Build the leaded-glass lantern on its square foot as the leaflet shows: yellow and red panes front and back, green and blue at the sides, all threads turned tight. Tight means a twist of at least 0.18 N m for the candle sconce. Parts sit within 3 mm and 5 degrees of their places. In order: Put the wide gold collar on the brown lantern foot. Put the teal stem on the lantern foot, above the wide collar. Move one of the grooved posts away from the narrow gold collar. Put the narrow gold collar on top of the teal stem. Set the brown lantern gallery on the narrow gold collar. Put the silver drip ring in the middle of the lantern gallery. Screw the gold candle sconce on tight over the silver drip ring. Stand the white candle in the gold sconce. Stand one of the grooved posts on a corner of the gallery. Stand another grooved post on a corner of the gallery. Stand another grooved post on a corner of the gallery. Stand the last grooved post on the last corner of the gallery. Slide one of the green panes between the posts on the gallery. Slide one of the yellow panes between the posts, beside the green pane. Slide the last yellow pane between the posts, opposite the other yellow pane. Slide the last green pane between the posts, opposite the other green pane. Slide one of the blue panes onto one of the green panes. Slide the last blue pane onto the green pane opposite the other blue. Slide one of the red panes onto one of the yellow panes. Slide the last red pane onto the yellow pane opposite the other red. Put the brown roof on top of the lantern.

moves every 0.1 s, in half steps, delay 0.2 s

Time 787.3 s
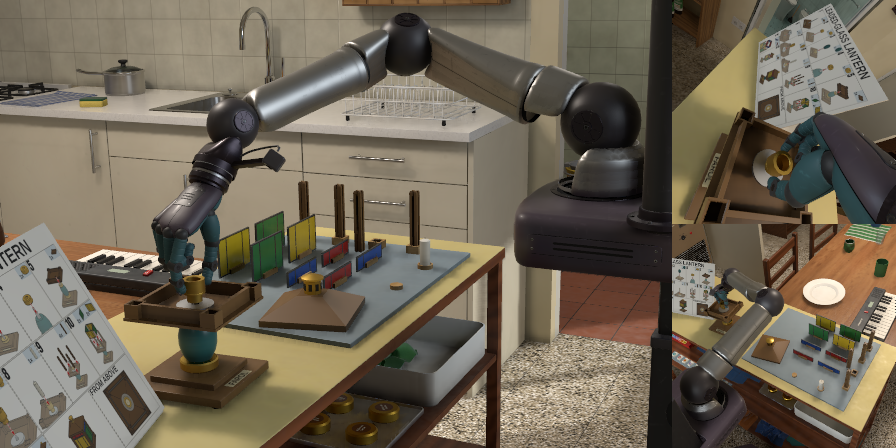C515 R446614596499600500448499415022t515521624i515572625m506544571r490541565l479539558e528540673

R504500500498378499500m500500502
R504498500498380499500
R504498500499398497500
R505496498501436498500
hold
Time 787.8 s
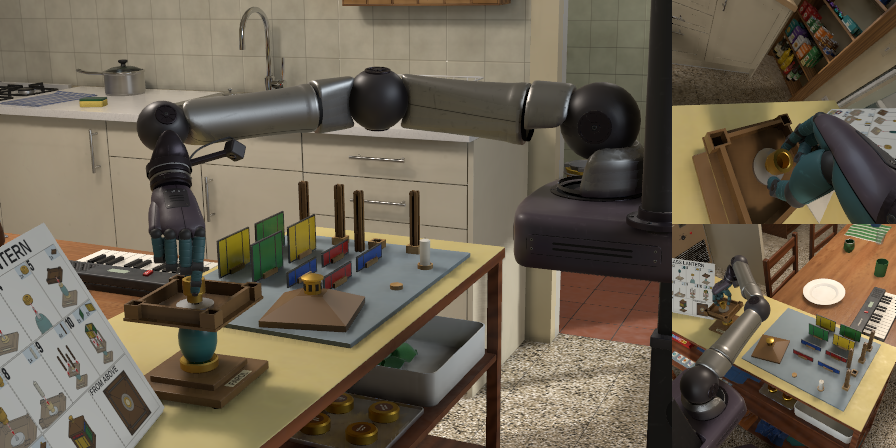C515 R446614597500600498535498406022t515521624i515573625m506544574r490541566l479538559e516559658

hold
hold
hold
R503500499500508500500t500504500i500496500
R504498500500518500500e504504525
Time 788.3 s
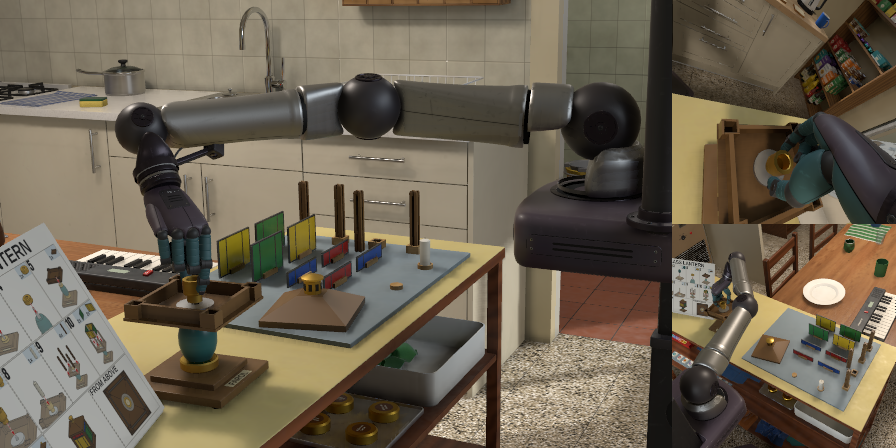C515 R446614597501600499552498415022t515521624i515573625m506544574r490541566l479538559e512560646

R503498502500540500500t500504500i500496500
R503498502500562500500t500504500i500496500
R503496502500588500500i500501500e549486614
R503496502499608502500t500501500i500497500
R504496500499620502500t501506498i501491498m500500499r500500499l500501499
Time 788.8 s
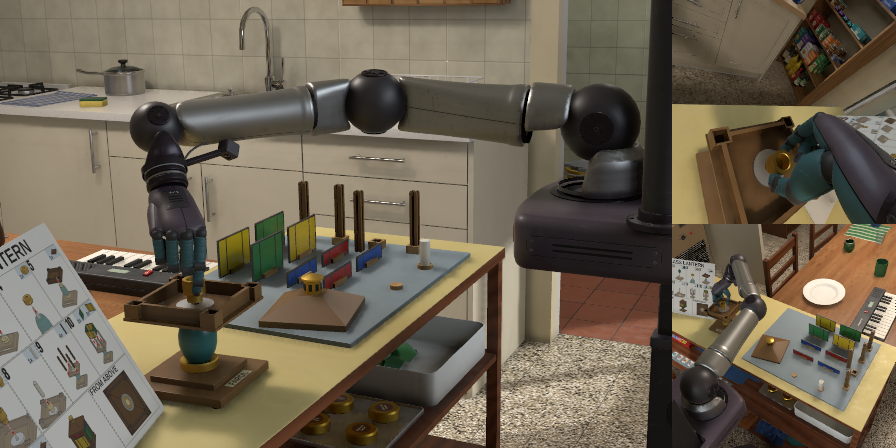C515 R446614596501600499528499404016t515526624i515570626m506544574r490541566l479538559e514560654

R504498500497622501500t502512497i502485496m500500497r500500497l501501498
R504498500496614503500t502514496i502484495l501501497e550392534
R504498500498606503500t502515496i502485496m500500497r500500497
R505498498499596502500m500500497r500500497l500500498
R505498498499590502500m500500497l500500498
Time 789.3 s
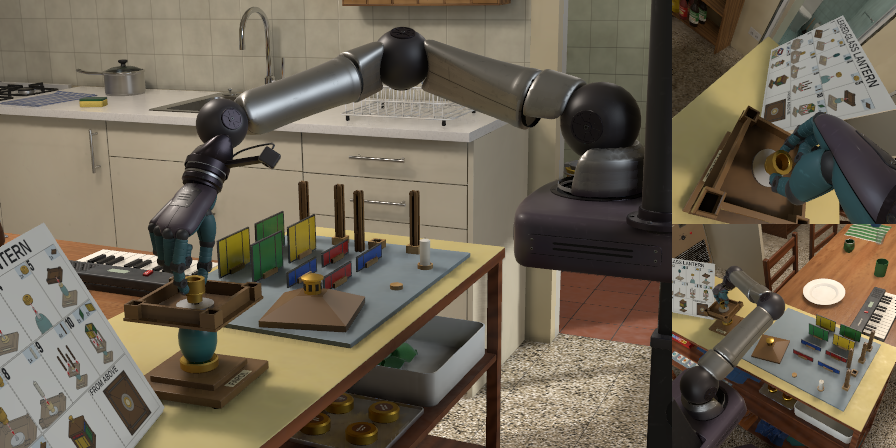C515 R446614597500600499444500417014t514527624i515568625m507544571r490541563l479540557e527545674

R504500500499586502500m500500497r500500497l500500498
R504498500499584502500e520372328
R503498502499584502500t504514496m500500497r499500497l500501498
R502496501502584501500
R502496501502592501500m500500497r500501498l500501498e510466354
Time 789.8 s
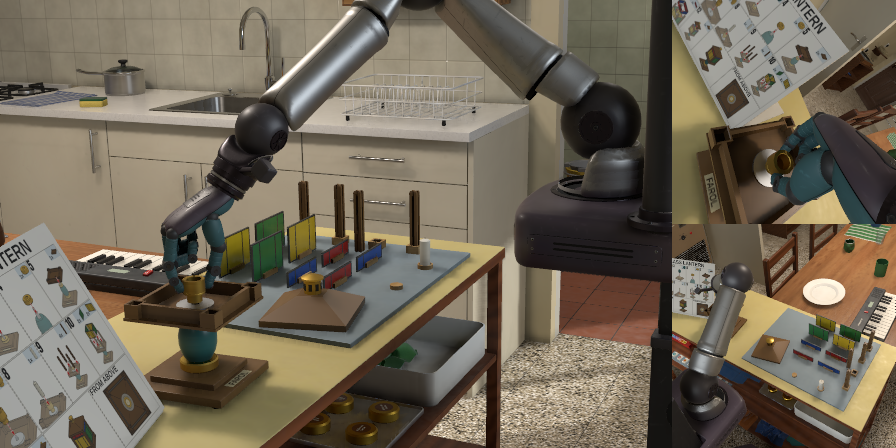C515 R446614596500600499404499471014t513528624i515568625m507544567r491540559l479540554e532513650

R500496500502606501500
R500496500501618503500
R500496500503624502500m500501498r499501499l500501499
R500496500503624502500e464554421
R501496498503624499500
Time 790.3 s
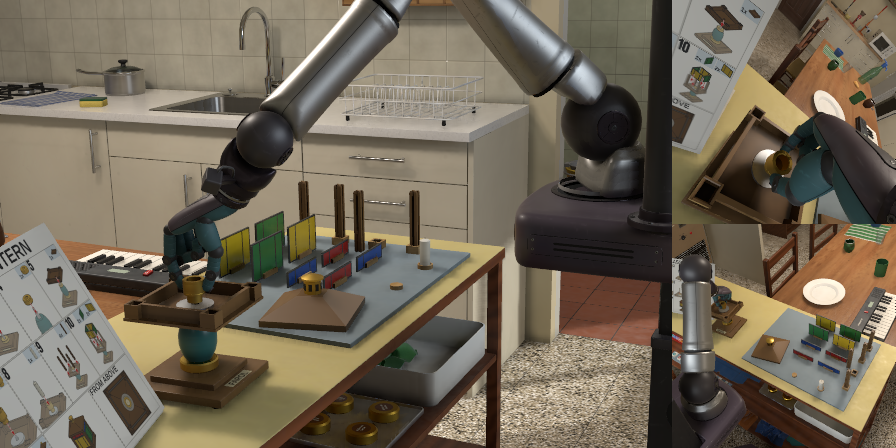C515 R446614597499600499411499547014t514526624i515567625m507544564r490541557l478541552e534505620

R502496501503624499500
R503498499503624499500
R503498499503624499500t505516497i502488497r500501499
R503496499500622500500
R502496501500600500500
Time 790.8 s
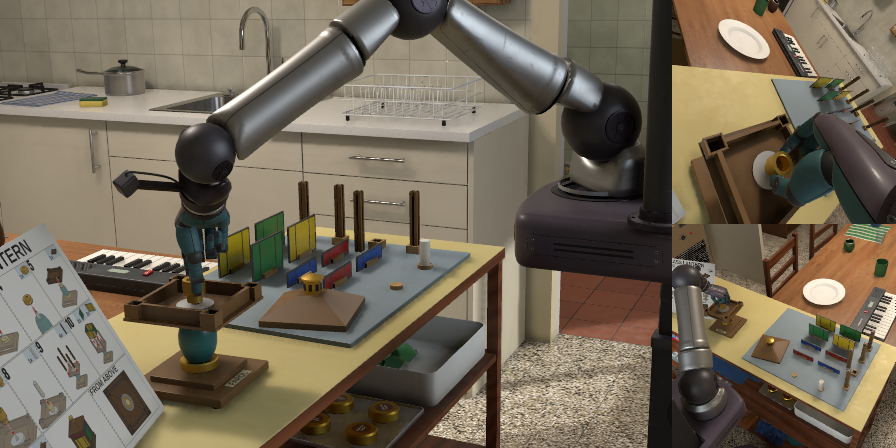C515 R446614597499600501486499599015t513526624i515566625m507545562r490542556l478542551e525520605

R502498501501562498500t505517496
R503498502501526498500
hold
hold
Rt506515496
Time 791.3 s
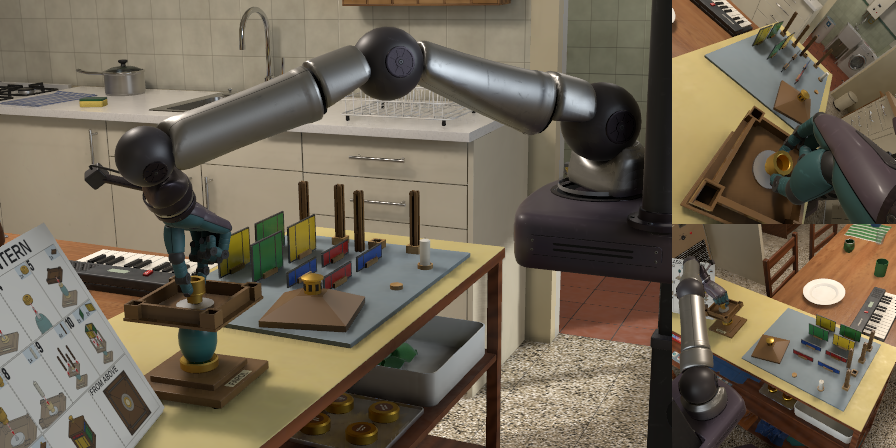C515 R446614596500600502540498591015t513527624i516567625m507545562r490543556l478542551e517539600

R501498503500496500500t503508498i500493498
R501498503500490500500t500501500i500499500e502494505
R501498503500474500500t499498500i500502500e508474507
R502498501500452500500t500496500i501504500
R503498502500426500500
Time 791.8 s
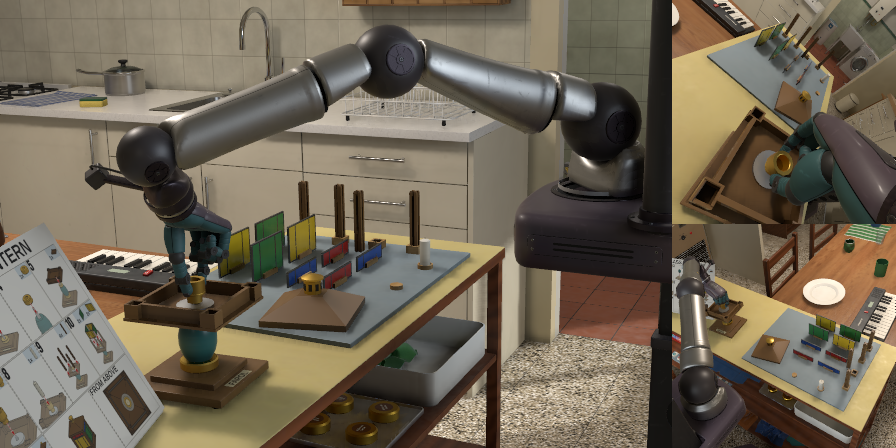C515 R446614596500600502537498593016t513525624i515568625m507545562r490543556l478542551e517539600

R504496500500402500500
R506494501500384500500t500499500m500499502r500499501l500499501e551394533
R504496500499376502500r500499502
R504496500499374502500m500499504r500498502
R505498498499374502500t501500500r500500502l501500501e546428562
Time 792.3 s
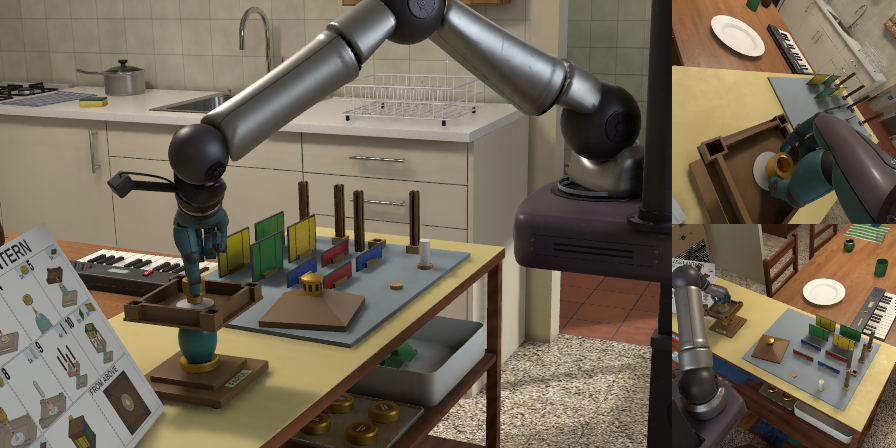C515 R446614597500600501472499596022t514522624i516572625m507544563r490542556l478541551e524521604

R504498500500374500500r500500502l501500501
R504498500500374500500m500500503r500500502l500500503
R504496500499380502500i499500500m500500505r500498503l500499503
R504496500499392502500m500500506r500498504
R503498499497404501500l500500502e490524638
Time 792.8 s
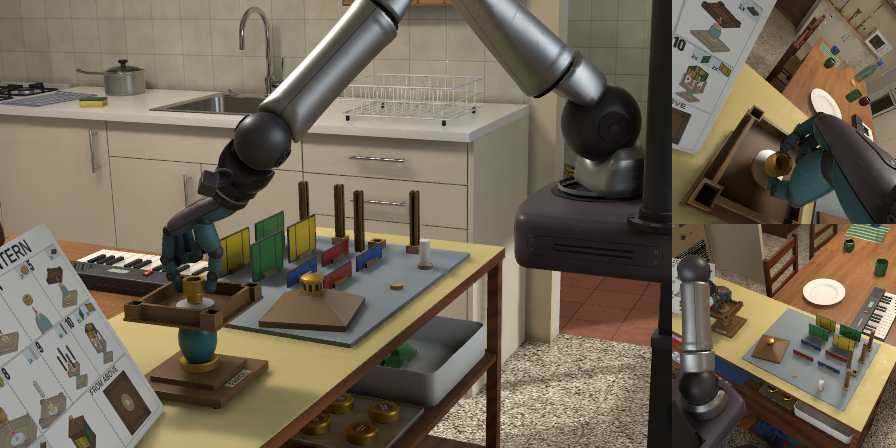C515 R446614597500600501405499531022t514521624i516572625m507544568r490541559l478541554e534506618

R500498500497412501500l501500502
R498498503497414501500m500500502r500500502
R498494503496416503500l500500502
R498492503497414501500l500500502
R498492503497410501500r500501501
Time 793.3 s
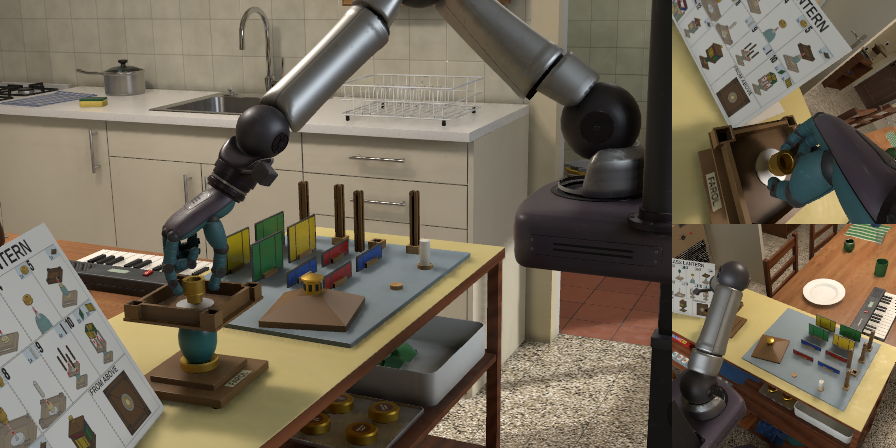C515 R447615596500600501408500460022t514521624i515572625m507543573r490539564l479540557e532512648

R499494506496404500500r500501501e476674589
R499496506496394500500r500501501l501499501
R502498505497384498500r500500501e451640485
R502498501498376499500r500500501
R504500500498378499500
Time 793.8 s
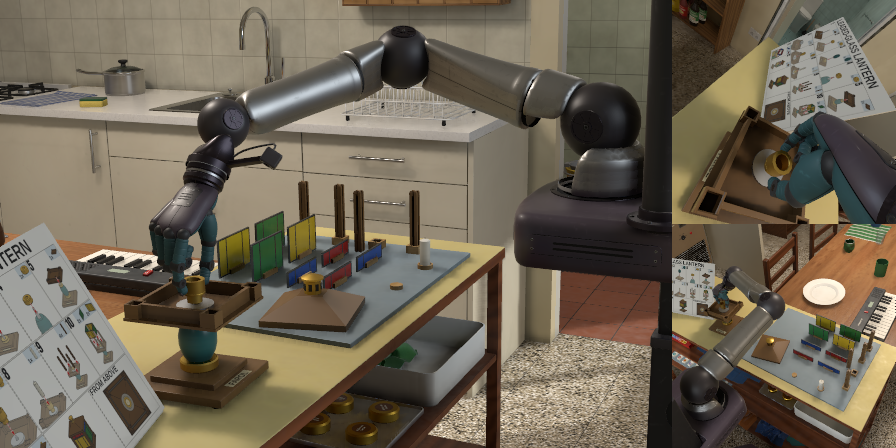C515 R446614597500600499459499409022t514521624i515572625m507543574r490540565l479540559e527545674

R505500498498412499500
hold
hold
hold
hold
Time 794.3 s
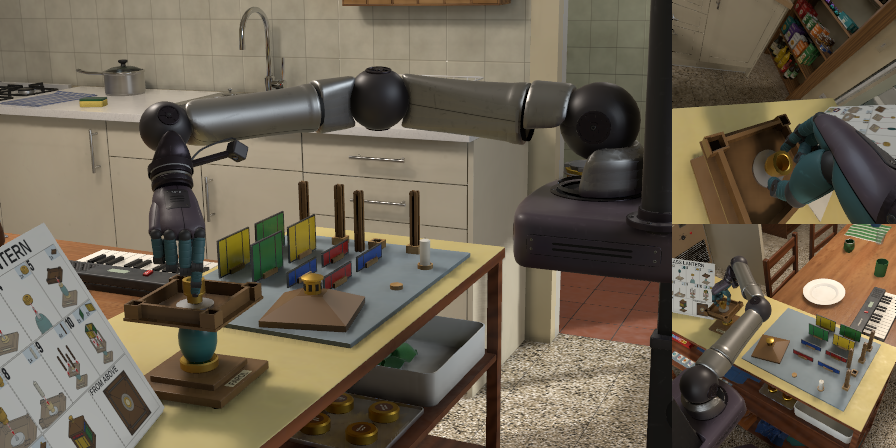C515 R446614596500600498524498403022t514521624i515572625m507543574r490540566l479539560e516559659

R502498501500506500500t501505500i500495500
R502498501500518500500e506502517
R503498502500540500500i500495500
R503498502500564500500t500504500i500499500
R503498502500590500500t500503499i500496499e549460577
